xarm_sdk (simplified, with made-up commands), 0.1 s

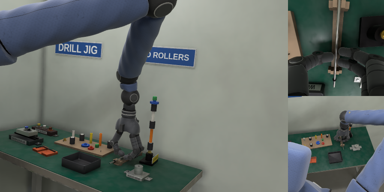R 681 -13 17, 0 1 -100, 55 -83 -1, 9, tips 0 -17 158, 15 15 160, -15 15 160. Camera 221 -1060 441, 44 89 -13, 90 -43 9
arm.set_servo_cartesian([681.1, -12.8, 16.9, -179.6, -0.4, 33.4])
arm.set_gripper_position(49)
arm.move_thumb(0.0, -16.5, 158.3)
arm.move_index(15.2, 14.8, 160.3)
arm.move_middle(-15.2, 14.8, 160.3)

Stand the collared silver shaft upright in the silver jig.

arm.set_servo_cartesian([681.2, -12.8, 16.9, -179.6, -0.4, 33.4])
arm.set_gripper_position(5)
arm.move_thumb(0.0, -12.5, 159.3)
arm.move_index(15.2, 9.8, 160.3)
arm.move_middle(-15.2, 9.8, 160.3)
